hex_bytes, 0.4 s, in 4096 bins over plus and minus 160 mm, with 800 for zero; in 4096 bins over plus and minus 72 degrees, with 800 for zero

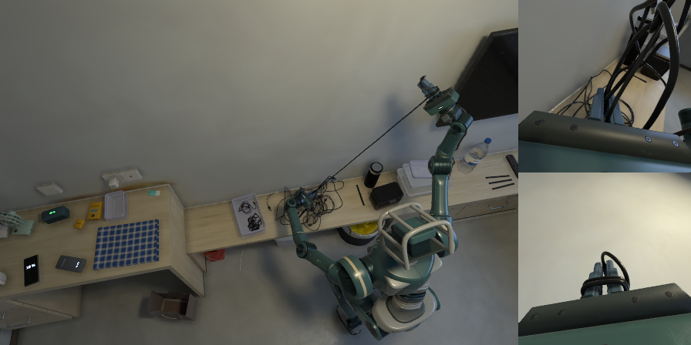R 542 978 925, -70 -46 54, 47 -87 -14, 9. L 206 1864 930, 73 39 56, 60 0 -80, 5. Base. Camera 1998, -6 86 50, 100 7 0

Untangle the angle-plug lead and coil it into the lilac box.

7C38567BA7ED8027F8FFF800800800800800800FFF800800800
